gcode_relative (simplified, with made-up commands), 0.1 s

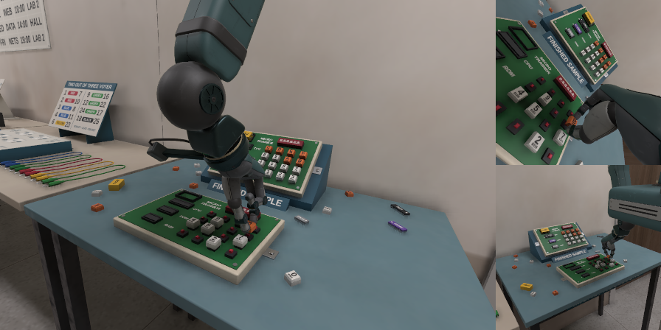R 389 -60 57, 1 -19 -98, 100 6 0, 6, tips 15 32 124, 15 62 125, 6 44 73. Base. Camera 63 -249 272, 82 50 -29, 53 -85 5

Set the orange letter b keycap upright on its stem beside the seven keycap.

G91 G1 X-1.2 Y-0.3 Z-3.1 A0.0 B0.0 C0.0 S4.4
